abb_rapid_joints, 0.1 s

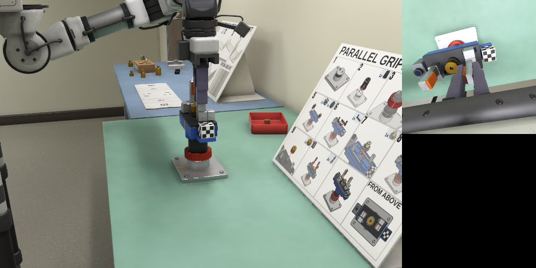R joints 1 105 81 101 73 96 88, 534 -394 173, 0 0 -100, -20 -98 0, 14. Torso joints 567. Base. Camera 178 -1156 367, 40 86 -31, 90 -43 -2
MoveAbsJ [0.8,105.4,80.7,100.5,72.9,96.0,88.1], vmax, fine, tool0;
g_MoveTo 14.3;
Set_torso [567.1];
Set_base [0.0,0.0,0.0];

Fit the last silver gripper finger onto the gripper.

g_MoveTo 31.6;
Set_base [0.1,0.0,0.0];
